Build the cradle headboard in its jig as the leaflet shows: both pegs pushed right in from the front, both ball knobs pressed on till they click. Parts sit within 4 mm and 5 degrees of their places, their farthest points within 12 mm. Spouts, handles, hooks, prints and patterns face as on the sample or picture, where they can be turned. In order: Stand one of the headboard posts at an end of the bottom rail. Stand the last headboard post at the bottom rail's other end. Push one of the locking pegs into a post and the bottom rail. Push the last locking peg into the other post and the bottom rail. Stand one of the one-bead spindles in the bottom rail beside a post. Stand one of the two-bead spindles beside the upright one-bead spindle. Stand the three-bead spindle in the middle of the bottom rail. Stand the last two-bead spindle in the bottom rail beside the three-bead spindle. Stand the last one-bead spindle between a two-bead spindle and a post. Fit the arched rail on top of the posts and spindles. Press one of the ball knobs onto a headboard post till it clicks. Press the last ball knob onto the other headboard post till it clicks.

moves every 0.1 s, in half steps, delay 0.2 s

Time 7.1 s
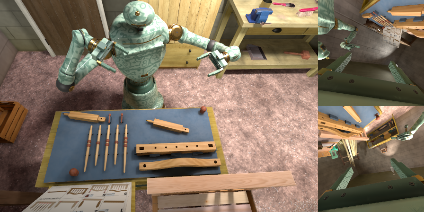C559 R465653405587529461544486588110e381696403 L573682425410507456544516412110e612716510

hold
R499494503e494492505 L499494503
R497484504e480480517 L499482503e499484503
R498470505e474466527 L498468505e497470504
R498460505e473454530 L498458505497500499500e495458503
R498450505e476446528 L499450503e496452500
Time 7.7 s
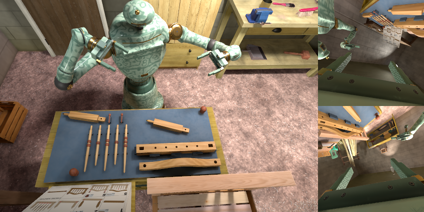C559 R464650406587528461544486588110e378691406 L573678426410507456544516412110e612712511

R499446503498500501500e483444523 L498446501e496450497
R498452501e486450521 L500452500e495454498
R498456501e488456520 L500456500e494456501
R501458502e490456519 L500458500e495454503
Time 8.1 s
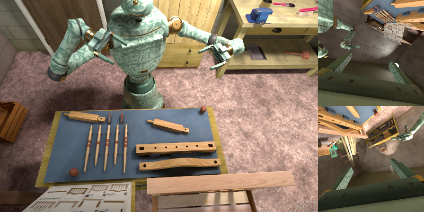C559 R464639406587528460544487589110e374682410 L573668426410507456544515412110e611704511

R501456502e490454516 L498456501e494454501
R500458500e490456516 L500458500e494454501
R499460498e490458516 L500460500e495454503
R499456498e492456515 L500458500e496454500
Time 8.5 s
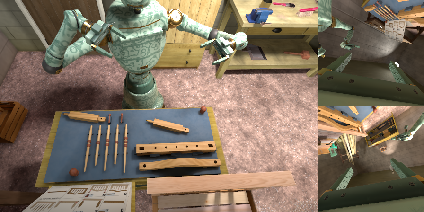C559 R464630407587528460544487589110e372671414 L573659426410507456544515412110e609693510

R500458500e491454514 L500458500e496454500
R500460500e491458514 L500462500e496456500
R500466500502500499500e491462514 L502468499e495460503
R502476499e487468518 L501476497503500501500e495464503
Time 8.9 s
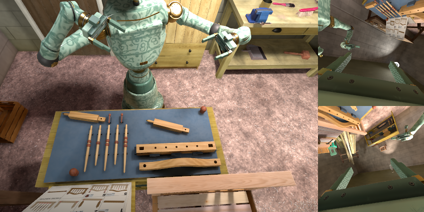C559 R464621406587528460545487589110e370661417 L573649426410507456544515412110e608683511

R501488497e489480513 Le496478502
hold
R500500500
hold
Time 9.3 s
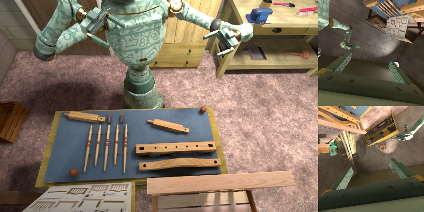C559 R464617406587528461545486588110e368654421 L573646426410507456544516412110e607676511

hold
R499498503
B501501498
L500498500 B505505492
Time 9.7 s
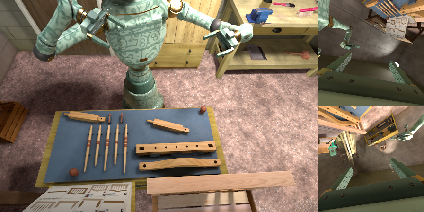C559 R464617405587528461545486588110e368654421 L573646425410507456544516412110e607676511

B510509484
B515513477
B518516472
B522519466
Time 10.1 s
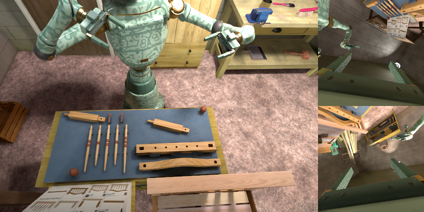C559 R464617404586528457548486587110e368654422 L574645420409507459541516410110e610676506

B525521461
B527523458
B528524457
B529524456
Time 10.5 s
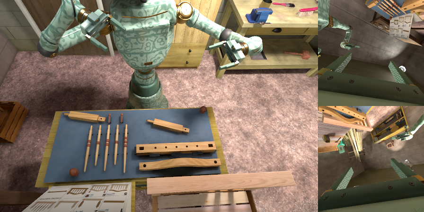C559 R464617399581528448557486581110e370654427 L575646403405507470531516406110e620676486

B528524456
B527523458
B525522461
B523519464
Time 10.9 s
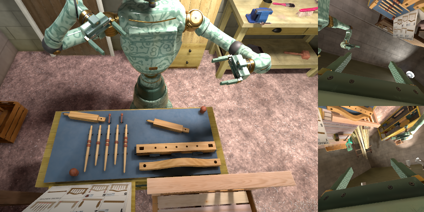C559 R463617393573528438567486573110e374654433 L574646382402507483518516403110e629676459

B519516469
B515514476
B511510483
B507506490
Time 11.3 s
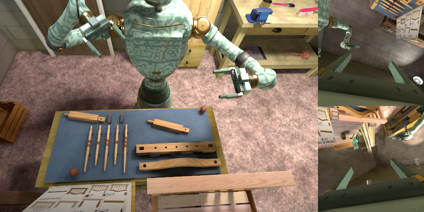C559 R462617388566528431574486565110e378654438 L570646366400507493508516402110e634676435

hold
hold
hold
hold
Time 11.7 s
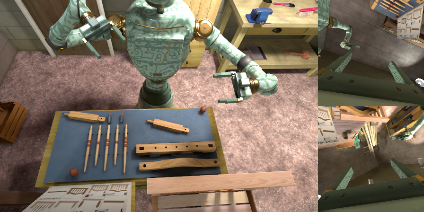C559 R462617387565528429576486563110e379654440 L569646362400507496505516401110e635676427

hold
hold
hold
hold
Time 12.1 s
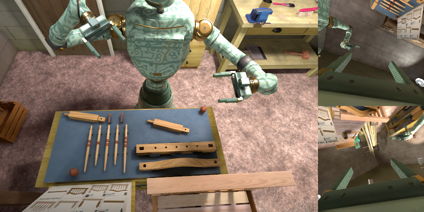C559 R462617387565528429576486563110e379654440 L570646362400507496505516401110e635676428

hold
L497496499501500502500
L493492495500498504500
L489486492500496509500e499500498
L485482490502496512500e499498498
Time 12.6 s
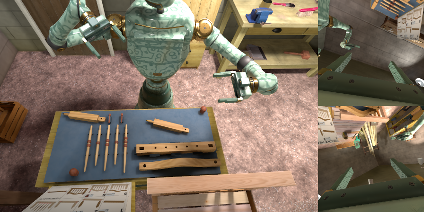C559 R462617387565528429576486563110e379654440 L569645362400507496505516401110e635676427

L484476486504494516500e497500495
L481472481505492518500e495502494
L479468477507492521500e494502492
L478464475510492524500e494502492
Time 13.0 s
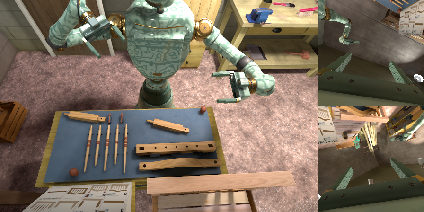C559 R462617387565528429576486563110e379654440 L566642360400498492507518402110e634676427

L478464471515490528500e493504490
L481462465517488532500e493504490
L483460459522486534500e491504491
L485462454527484535500e490504489
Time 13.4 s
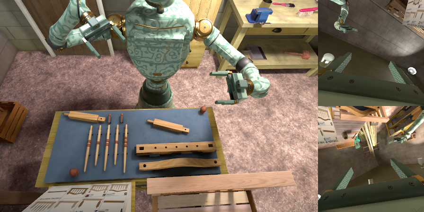C559 R462617387565528429576486563110e379655440 L561633353404478484509530405110e632677424

L488470447533484537500e490504489
L492478441538484539500e489504488
L495488435543482539500e488504486
L495504430549482538500e486504487
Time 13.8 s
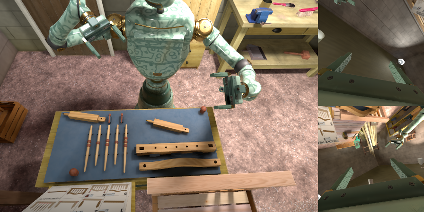C559 R462617387565528429576486563110e379654440 L558626342415459466509552415110e630677421

L494522429555482537500e485504485
L494542429559482535500e485502485
L491564430564482532500
L488584438570480526500
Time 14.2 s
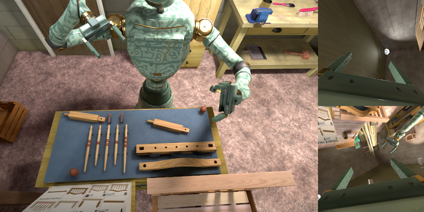C559 R462617387565528429576486563110e379654440 L557627328431455443501578438110e627678418

L483604450572480521500
L478622466574482516500
L474634484575482510500e483500484
L475642504576482503500
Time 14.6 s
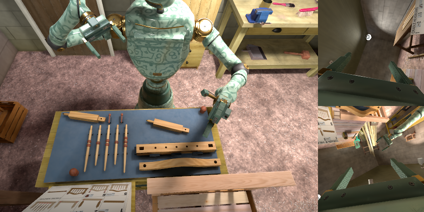C559 R462617387565528429576486563110e379654440 L554645314449479417487598484110e624678415

L477648525574484495500
L480644544571484490500
L485638562569486482500
L491628577567488476500
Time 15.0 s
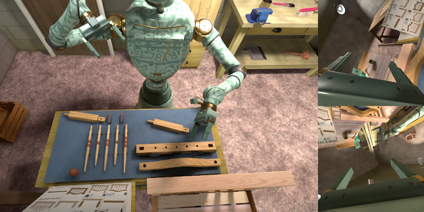C559 R462617387565528429576486563110e379654440 L548676314460528412482591537110e620678412

L501614588562492472500
L510598592556494469500
L517584593551496464500
L522568590546500462500e481498485
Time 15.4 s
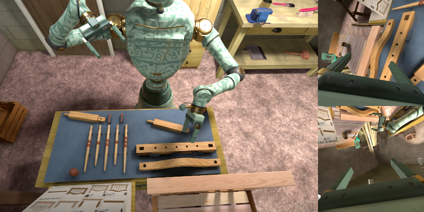C559 R462617387565528429576486563110e379654440 L546705331476572435489565575110e617677409

L527552585540502463500e483502489
L529538577535504464500e485500490
L533528566531506464500e485496488
L532520558525508466500e485496490
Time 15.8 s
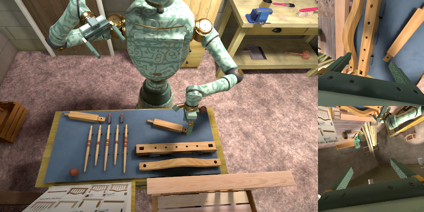C559 R462617387565528429576486563110e379654440 L550721351499593463502537593110e614677406

L530512548520508469500e488496490
L527506538517508473500e486498491
L524502528515510476500e489498492
L521500523511510478500e490496494
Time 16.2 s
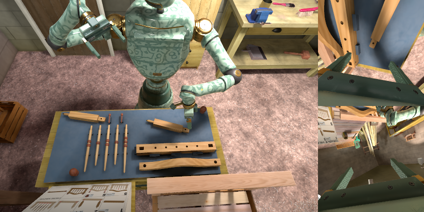C559 R462617387565528429576486563110e379654440 L557726364522596481514516598110e611676404

L516500518509508482500e491498496
L511498512506508486500e493498495
L509500509506506490500e495498496
L507498505503504494500e496498497
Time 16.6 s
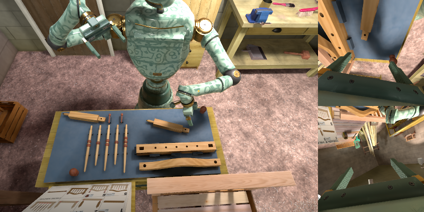C559 R462617387565528429576486563110e379654440 L562726370537592488524503597110e609676403

hold
L502500504501502497500
hold
hold
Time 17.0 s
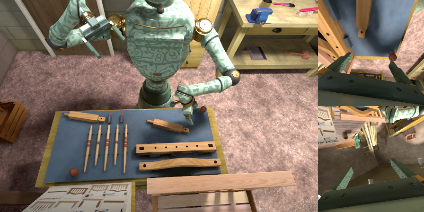C559 R462617387565528429576486563110e379654440 L563726370540591489526500596110e609676402

hold
hold
R506498503503496496500
R513498507505494493500e499504498
R516496510505490488500e501502502
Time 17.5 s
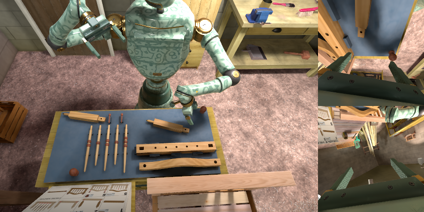C559 R462617387565528429576486563110e379654440 L563726371541590489527499596110e608676402

R522494516508486485500e499506503
R525492518510484481500e500508500
R531488520514480475500e502506499
R533482524518478470500e501510497
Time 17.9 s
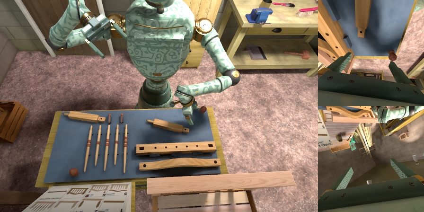C559 R466616390573525437568474569110e379656439 L563726371541590489527500596110e608676402

R530474527520476465500e502510499
R529466530523474458500e501510502
R525458530528474454500e501510502
R516448526532474449500e502514499
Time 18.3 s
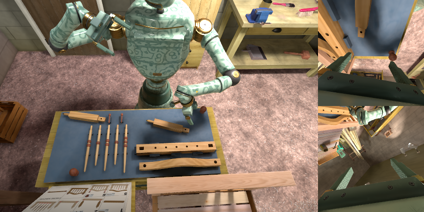C559 R473611395588513454546450573110e379658439 L563726371541591489527499596110e608676402

R504438521538472444500e504516495
R492432511542474437500e504518498
R478426496546476433500e501518502
R461426482551476430500e503518501
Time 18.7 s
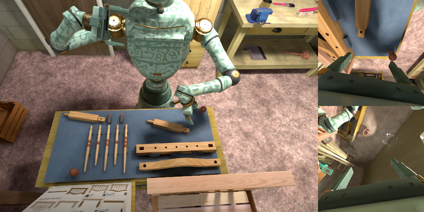C559 R475601400595489471511424564110e380660439 L563726371541591489527500596110e608676402

R444430462557480427500e503520501
R427440439562482425500e503522501
R415458420567484422500
R405482401572488422500
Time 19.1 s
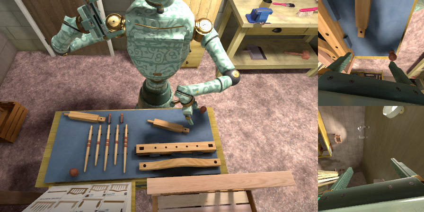C559 R467585395584451474458413528110e380664439 L563726371541591489527500596110e608676402

R399510386576492422500
R397544376580496424500e501518506
R400580374584500427500e503522505
R409614378585502429500
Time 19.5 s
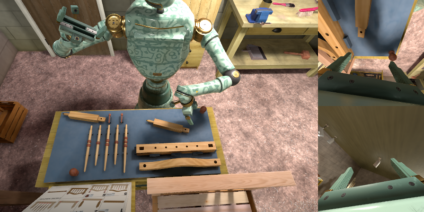C559 R446581374551431448415451481110e380668440 L563726371541591489527500596110e608676402

R419642393586504432500e504520507
R430666410588506436500e502518508
R440684432588510440500e502518508
R446696456588512445500e504520507
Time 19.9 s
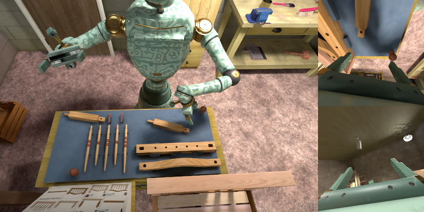C559 R426605347519459411406519471110e381673442 L563726371541591489527499596110e608676402

R450698481588514445500e504520507
R450696504587518446500e503518510
R450688526583522447500e505520509
R450676547582526450500e506522511
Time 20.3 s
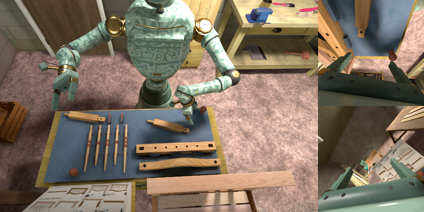C559 R412653337506527404430569515110e382679444 L563726371541591489527500596110e608676402

R450660560579528452500e506522511
R454644572572530453500e506522511
R459626578567530456500e506522512
R466606581563528460500e506518512
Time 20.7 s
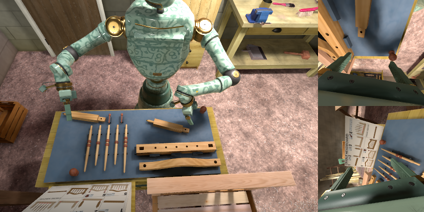C559 R403687346509570429461568562110e383683447 L563726371541591489527500596110e608676402

R472590580557526466500e506516511
R476574576550522470500e504516512
R481560567542520473500e504514512
R486548559535516477500e503512510
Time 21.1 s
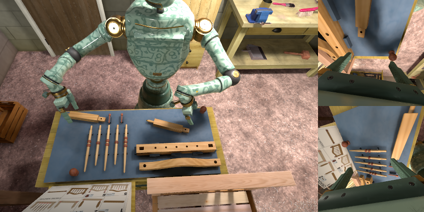C559 R395714365525592468498533594110e384688451 L563726371541591489527500596110e608676402

R488536551529512482500e503510510
R492526540522510486500e502506508
R493518531515508490500e501504506
R495512521511504494500e502504504
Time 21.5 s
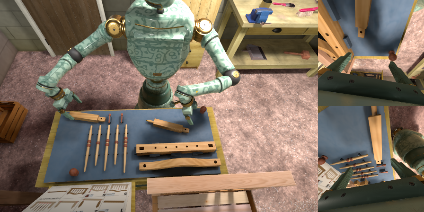C559 R392723376537592486511510599110e385690453 L563726371541591489527499596110e608676402

R498506510505502497500
hold
hold
R496510502500500500460
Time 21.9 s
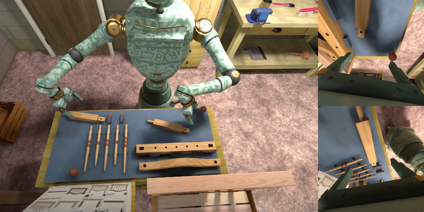C559 R391726381542591493515501599110e385691454 L563726371541591489527499596110e608676402

R492524502500500500460
R486542503500500500460
R481558503500500500478e523532492
R485564501e527536491
